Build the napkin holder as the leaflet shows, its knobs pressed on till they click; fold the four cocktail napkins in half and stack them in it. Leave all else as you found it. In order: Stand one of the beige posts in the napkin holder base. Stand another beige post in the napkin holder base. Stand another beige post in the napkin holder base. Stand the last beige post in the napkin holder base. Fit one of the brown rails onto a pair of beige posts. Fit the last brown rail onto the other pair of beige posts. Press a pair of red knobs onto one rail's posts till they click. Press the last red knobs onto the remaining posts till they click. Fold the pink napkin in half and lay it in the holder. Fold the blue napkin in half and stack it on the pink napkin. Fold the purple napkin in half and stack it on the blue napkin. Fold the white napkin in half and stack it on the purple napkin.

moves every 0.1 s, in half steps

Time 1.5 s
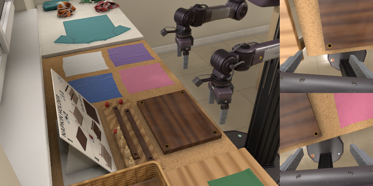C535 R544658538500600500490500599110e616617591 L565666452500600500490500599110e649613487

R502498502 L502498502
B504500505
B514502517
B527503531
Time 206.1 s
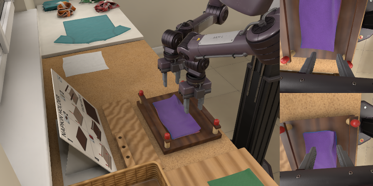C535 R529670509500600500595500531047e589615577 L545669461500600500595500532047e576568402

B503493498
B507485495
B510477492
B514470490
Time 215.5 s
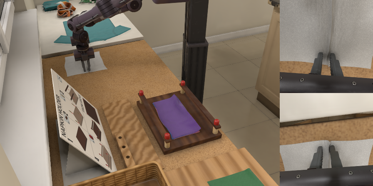C535 R400700649500600500596500529016e487625666 L414700600500600500596500530017e464593559

L504502500500500500500
R504504500500500500495 L504502500500500500495
hold
hold
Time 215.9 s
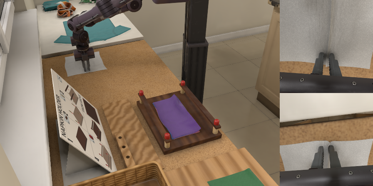C535 R400700649500600500596500529012e487625666 L414700600500600500595500530012e464593559

R502504498500500500494 L504502498500500500494
R502504498500500500494 L504502498500500500494
R502504500500500500495
hold
hold
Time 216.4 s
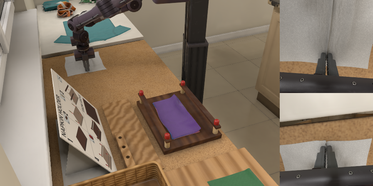C535 R400700649500600500596500529003e487625666 L415700600500600500596500530004e464594559

hold
hold
hold
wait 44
R504500500 L500498498
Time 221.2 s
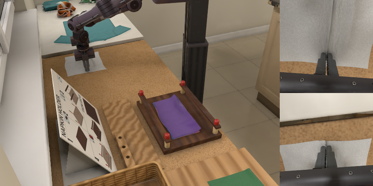C535 R400700649500600500596500529002e487625666 L415700600500600500596500530004e464594559

R504488500e494482504 L500486498e500484508
R502468502e494464504 L502468496500500500495e500466506
R502450502e494456500 L504450498e498456500
R506448498e496458500 L506448498e498458500
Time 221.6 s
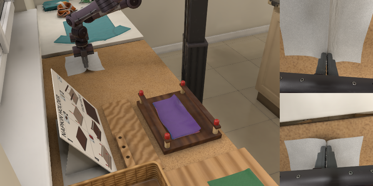C535 R400693649500600500596500529002e487619666 L414692600500600500596500530003e463587558

R504454498e494458500 L504454498e500462506
R502462500e492456498 L504462498e502464510
R502464500e490456498 L504464500e502464510
R502466500e490456500 L502466500e502464512
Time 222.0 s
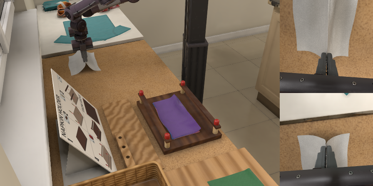C535 R400684649500600500596500529002e488611666 L414684600500600500596500530002e463578558

R502476500e488456500 L504478498e503472518
L504490498
hold
hold
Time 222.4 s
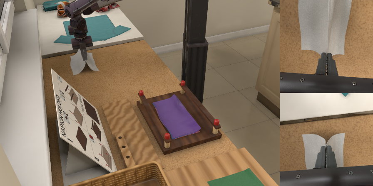C535 R400682649500600500596500529002e487606666 L414682600500600500596500530002e464575559

hold
hold
R504498500
R504494500 L504492500
R504484500 L504482500
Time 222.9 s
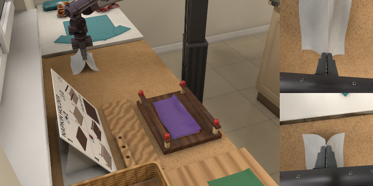C535 R400682649500600500596500529002e487606666 L414682600500600500596500530002e464574559

R502470500 L504470498
R502458500 L504458498
R504450500 L504448498
R508444498 L506442496500502500500
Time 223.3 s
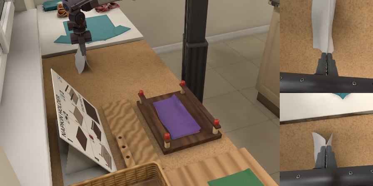C535 R400674649500600500596500529002e489607666 L414673600500600500596500530002e462571553

R514442492500502500500 L510440490
R527444483500504500500 L521442481500504500500
R539448475500506500500 L529448473500506500500
R547452471500508500500 L535454467500508498500
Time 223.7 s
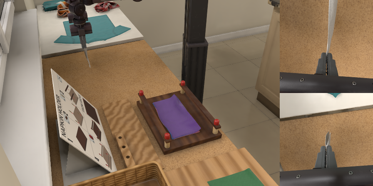C535 R405661646499600499596501526002e495610665 L418661596499600500596501527002e462565542

R551460469500508498500 L535458465500508498500e505472452
R551466467500508498500 L537464463500508500500e505462452
R551468465500510500500 L539468461500510500500e509468452
R555470466500510500500 L539472461500510498500e515476452
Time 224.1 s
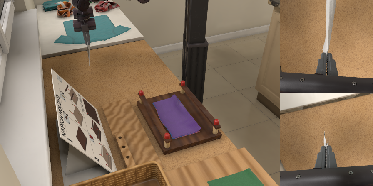C535 R416653638499600499598501519002e503613665 L426652588499600500598501520002e464558530

R557474466500508498500 L541476461498510498500e513468458
R557478464500510498500 L541478461498510500500e515468460
R555484466500510500500 L539482463500508500500e521482459
R549488469500508500500 L535486467500508500500e521490465
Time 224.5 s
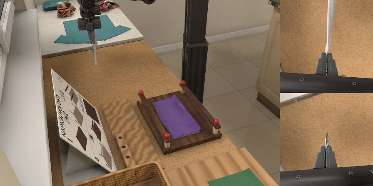C535 R428648630500600499599500512002e510615666 L434648579499600500599501513002e469552520

R541492475500506500500 L529490475500508500500e517490472
R529494483500504500500 L521494483e510494484
R518496491 L512498490500502498500e506502492
R508498498500502498500 L506498496
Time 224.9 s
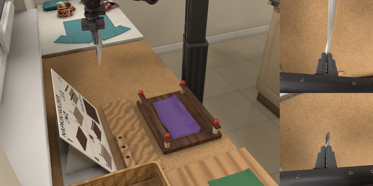C535 R435647626500600500600500509002e513615667 L439647575500600500600500509002e472551515

hold
hold
hold
hold
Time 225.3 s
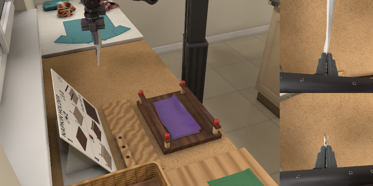C535 R435647626500600500600500508002e512615667 L439647574500600500600500509002e472551514

hold
R504498502 L504498502
L504496502
hold
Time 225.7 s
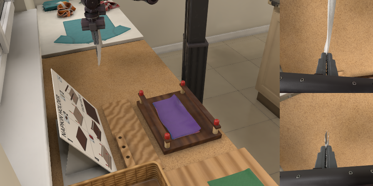C535 R435647626500600500600500508002e513615667 L439646574500600500600500509002e472551514

L502498502
hold
hold
B498503501
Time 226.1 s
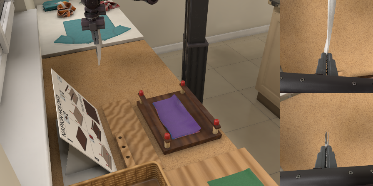C535 R435647626500600500600500508002e513615667 L439646574500600500600500509002e472551514

B495510503
R504498500 B492517505
L506498494500500502500 B489524508
B485531510
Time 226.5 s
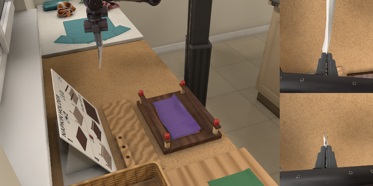C535 R440647616501600499599500510002e516615660 L445646565500600499599500511002e477551506

B482537512
B479542513
B477547515
B475551517
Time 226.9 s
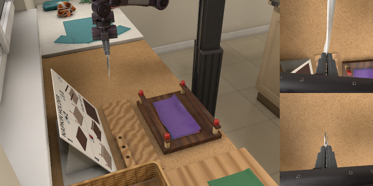C535 R451647592500600500599500515002e524615641 L458646541500600500599500515002e492551486

B473554518
B472557518
B471559519
B471559519
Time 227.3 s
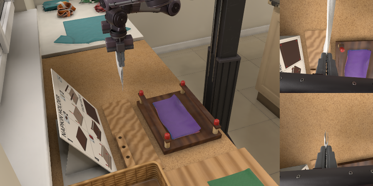C535 R465647565500600500598500520002e537615615 L475646515500600500598500520002e514551458

B471559519
B471558519
B472556518
B474553517
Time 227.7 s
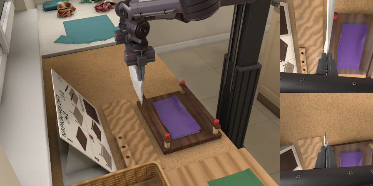C535 R483647535500600500597500525002e552615590 L495646485500600500597500526002e538551432

B476550516
B478546515
B480541513
B483535511
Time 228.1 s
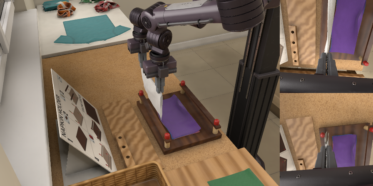C535 R500647510500600500595500530002e564615570 L515646461500600500595500531002e558551412

B486528509
B489521507
B493515505
B496508503
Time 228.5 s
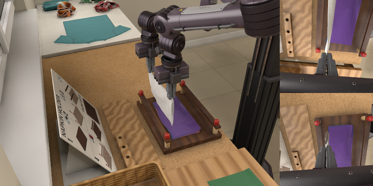C535 R507647501500600500595500532002e571615560 L523646452500600500595500533002e568551402

hold
hold
hold
hold
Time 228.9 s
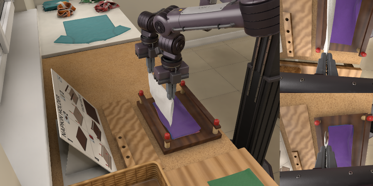C535 R506647501501600500595500532002e572615560 L522646452500600500594500533002e569551402

hold
R502506500 L502506500
R498516502 L498516502
R496528504 L494528504
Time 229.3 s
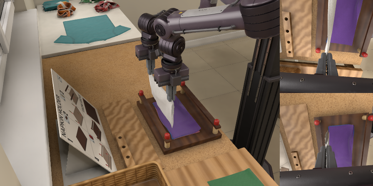C535 R506650501500600500595500532002e572615560 L522649452500600500594500533002e569552402

R496536504 L494538504
R498544502500502500500 L496544502
R500548502 L498548502500502502500
R504548502498500502500 L500548502
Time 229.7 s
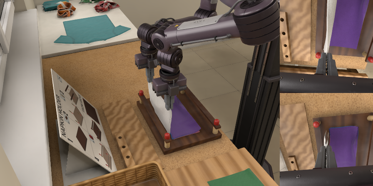C535 R505660501501600500595499531002e573616560 L521660452500600500595500532002e567557404

R506546504498500506500 L504548502500502504500
R516542508498502510500 L514544506498500508500
R528536511496500512500 L526540511496500512500
R534530513496500512500 L536534513496500514500
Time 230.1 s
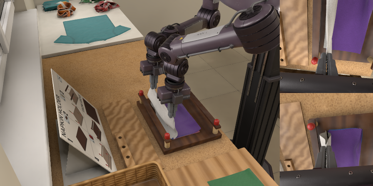C535 R509669502493600498595507531002e577616566 L524670453493600498595507531002e569562405

R538528515496500512500 L542530515496500514500e516514492
R540528513496500512500 L540526515498500512500e514512494
R540528513498500512500 L540526515498500512500e516516494
R538528513498500512500 L540528513496500512500
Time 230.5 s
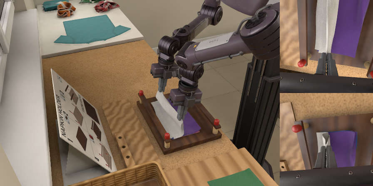C535 R518676505484599496594516531002e582616577 L533676456484599495593517531002e573566403

R538528513496500512500 L540528515498500512500
R538528513496500512500 L540528515498500512500
R540526515496500512500 L542528515496500512500
R540526513496500512500 L540526515498500512500
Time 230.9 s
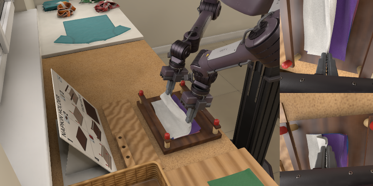C535 R526682508475597493592526530002e583614588 L542683459475597493592526531002e577571403

R538528513498500510500e483488538 L538526513498500512500
R534526513498500510500e481490531 L536524511498500510500
R528520511498500508500e489492522 L530520511498500508500
R522514509498500506500 L522514509498500508500
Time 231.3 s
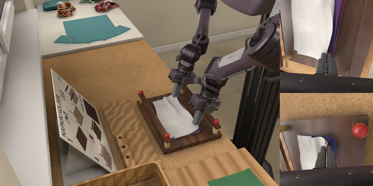C535 R533687510469595491590532529002e580611595 L549688462468594491589533530002e579574403

R514508506 L516508506
R510504504500500502500 L510504504
hold
hold
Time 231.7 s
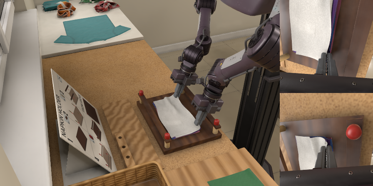C535 R535688511467594491589534529002e580611596 L551689462467594491589534530002e578575404

hold
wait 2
R502498500
R500500498
R500500498
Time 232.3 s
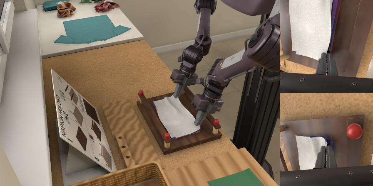C535 R534689510468594491589534529002e580611596 L550689462467594491589534530002e578575404

hold
hold
R502498502500500500513 L502500502500500502513
hold
hold
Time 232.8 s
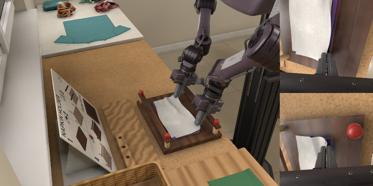C535 R534688510468594491589534529002e580611596 L551689462467594491589535530002e578575404

hold
hold
hold
R504498502 L504498502
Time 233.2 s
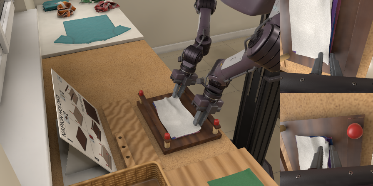C535 R534688510468594491589534529015e580611596 L551689462467594491589535530015e578575404

R508496502 L506496502
R510494502 L510492502
R512490504 L512490504
R512486504 L512486504500500498500
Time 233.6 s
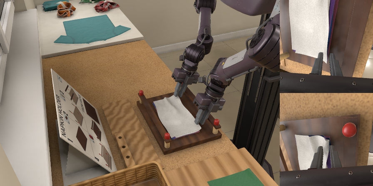C535 R537687511468594491589534529015e579610597 L553687463467594491589534530015e579575403

R508480504500500498500 L508480504500500496500
R502470500502500492504 L502470502502500492504
R496458498505500482500 L496458500505500482500
R490450496507500478517 L490450498507500476518
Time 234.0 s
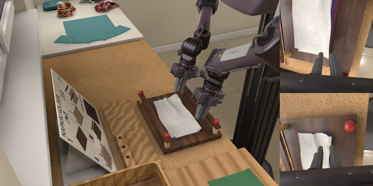C535 R536679511477597493592524530015e582611597 L552679463476597494592525531015e582573401

R490450498507500478500 L490448496507500478500
R490448500505500480530 L492446496505500480533
R494448500505500482500 L494444498503500482500
R498448502504500486522 L498444500502500484530
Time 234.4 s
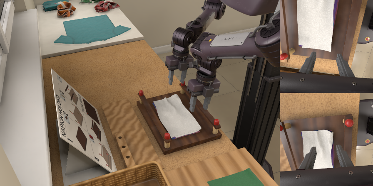C535 R534668510491600497595509531053e589613588 L550667462490599497594510531055e581569399

R500446502504500490500 L500444502502500488500
R502444502504500492528 L502444502500500492527
R502444502502500494500 L504444504500500494500e486472498
R502450502502500494522 L504448502502500494521e486466498
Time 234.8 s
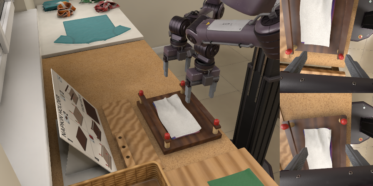C535 R534655510497600499595503531095e586614585 L550655462496600499595504532095e578563398

R502456502502500494500e497506480 L502454502502500494500e484460498
R502464502500500496508 L502462502500500494508e482462499
R502474502500500496500 L502474502e486472502
R502484502 L502484502500500498500e492480500
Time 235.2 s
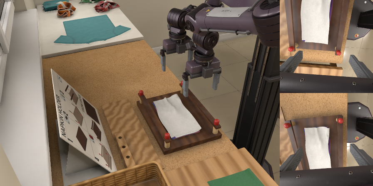C535 R534649510500600499595500531110e586615582 L551648462499600500595501532110e575555398

Le498492498
hold
hold
hold
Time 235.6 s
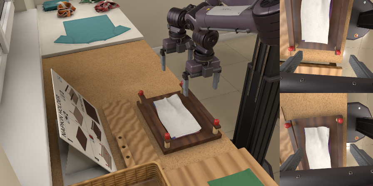C535 R534648510500600500595500531110e586615581 L551647462500600500595500532110e575554398

hold
hold
hold
hold
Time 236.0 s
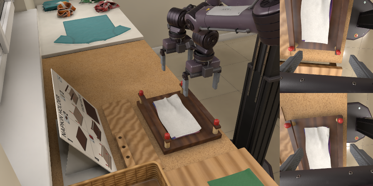C535 R534648510500600500595500531110e586615581 L551647462500600500595500532110e575555398

hold
hold
hold
hold
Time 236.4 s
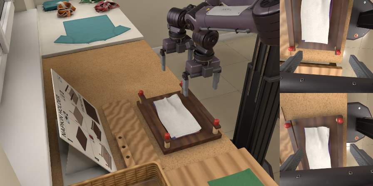C535 R534648510500600500595500531110e586615581 L551647462500600500595500532110e575555398

done
